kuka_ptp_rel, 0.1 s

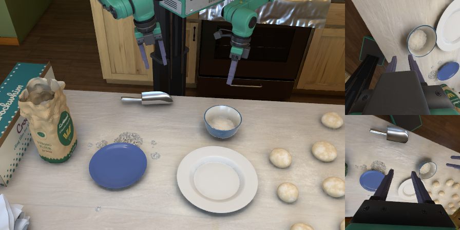R joints 54 124 -56 110 -62 82 -157, 296 -403 284, 10 14 -98, 54 83 18, 50. L joints 88 0 -94 87 87 -74 118, 431 -157 174, 4 -19 -98, 51 -84 19, 32. Torso joints 920. Camera 1073 -993 966, -55 47 -69, 65 76 0

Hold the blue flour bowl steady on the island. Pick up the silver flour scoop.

R: PTP_REL {A1 0.65, A2 1.85, A3 -3.64, A4 0.34, A5 0.78, A6 -2.06, A7 1.00}
L: PTP_REL {A1 -1.45, A2 -0.99, A3 -1.10, A4 -1.70, A5 -1.75, A6 2.26, A7 2.41}
